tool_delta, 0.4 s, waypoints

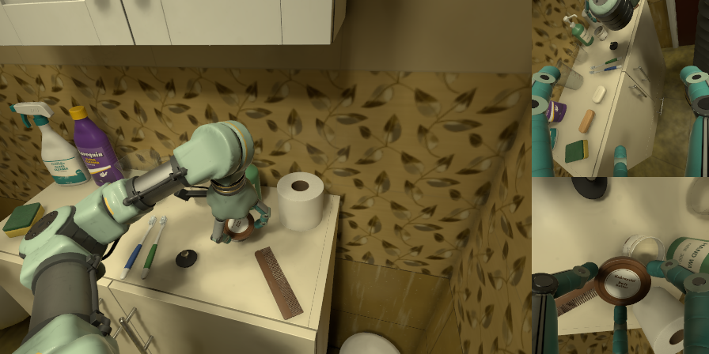R -96 463 465, -5 95 30, 52 -22 82, 66, tips 0 -38 147, 37 22 146, -37 21 146. L -609 309 277, 75 58 32, 33 9 -94, 142, tips 0 82 147, 71 -41 147, -71 -41 147. Camera 1421, -5 60 80, 100 8 0

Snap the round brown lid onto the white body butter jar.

R494541516494505500485t500507499i490494498m510494498 L501500501500500500500
